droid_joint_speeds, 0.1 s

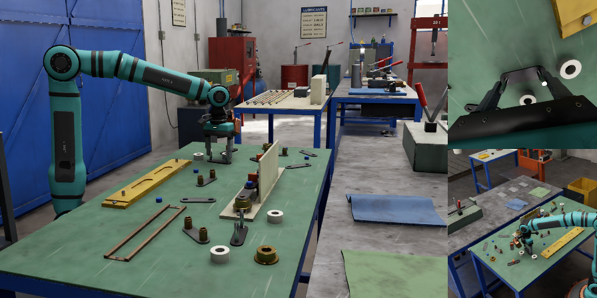R joints -32 -2 111 0 71 -50, 536 298 35, 0 0 -100, -99 14 0, 84. Base. Camera 1164 -1110 429, -38 89 -24, 92 39 -2

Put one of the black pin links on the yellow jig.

[0.01, -0.03, -0.05, 0.00, 0.09, 0.07, 0.31, 0.000, 0.000, 0.00]
